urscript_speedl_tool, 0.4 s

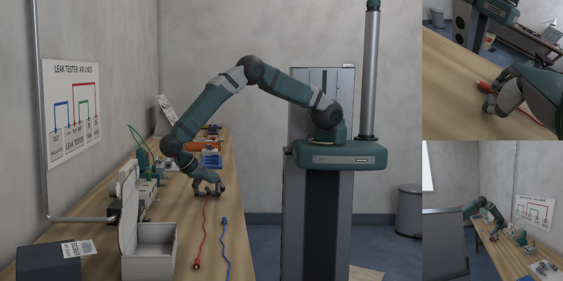R -8 417 1433, 1 95 32, 100 0 -3, 10, tips 18 29 107, 18 65 107, 6 43 74. Base. Camera 414, 0 15 99, 100 0 0

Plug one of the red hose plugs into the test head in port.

speedl(in_tool([0.002, -0.002, 0.001, 0.00, 0.00, 0.00]), a=5)
rq_move(251)
set_thumb([0.000, 0.008, 0.000])
set_index([0.004, -0.015, 0.001])
set_middle([0.000, 0.000, 0.000])
set_base([0.000, 0.000, 0.000])
